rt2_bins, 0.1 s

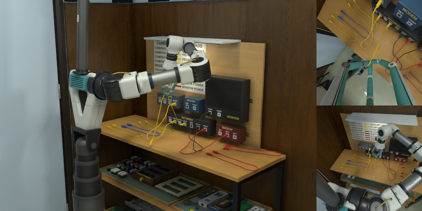R 471 -92 276, -3 20 -98, 17 -96 -20, 0, tips 0 -2 200, 5 3 201, -2 5 200. Base. Camera -1025 -1635 717, 66 71 -23, 73 -68 -1

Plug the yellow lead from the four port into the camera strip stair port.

0 133 123 130 128 128 128 185 128 128 128 128 128 128 128 128 128 128 128 128
